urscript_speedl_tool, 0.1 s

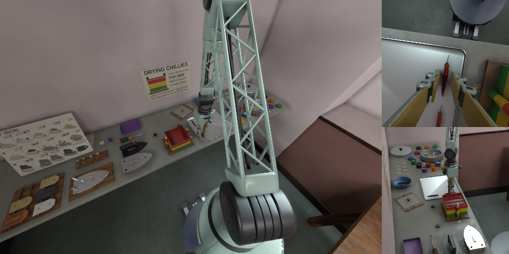R 90 808 646, 0 100 0, -89 0 -46, 28. Base. Head -28 49. Camera 838, 0 75 66, 100 0 0

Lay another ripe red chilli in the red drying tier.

speedl(in_tool([0.000, 0.000, 0.000, 0.00, 0.00, 0.00]), a=5)
rq_move(241)
set_base([0.000, 0.000, 0.00])
set_head([0.00, 0.00])
